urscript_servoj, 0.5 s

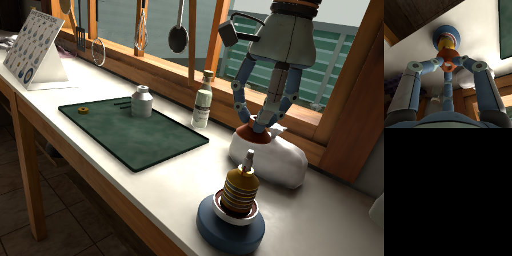R joints 15 29 64 2 80 -80, 554 -148 224, -2 1 -100, 44 90 0, 22, tips 0 -19 147, 17 9 147, -17 10 146. Torso joints 280. Base. Camera 326 -441 351, 34 84 -41, 94 -30 16
servoj([0.2670, 0.5104, 1.1208, 0.0364, 1.3993, -1.3891])
rq_move(216)
set_thumb([0.000, -0.019, 0.147])
set_index([0.017, 0.009, 0.147])
set_middle([-0.017, 0.010, 0.146])
set_torso([0.280])
set_base([0.000, 0.000, 0.0000])

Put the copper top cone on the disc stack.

servoj([0.2711, 0.5321, 1.1379, 0.0290, 1.3646, -1.4106])
rq_move(243)
set_thumb([0.000, -0.013, 0.144])
set_index([0.010, 0.003, 0.143])
set_middle([-0.010, 0.006, 0.143])
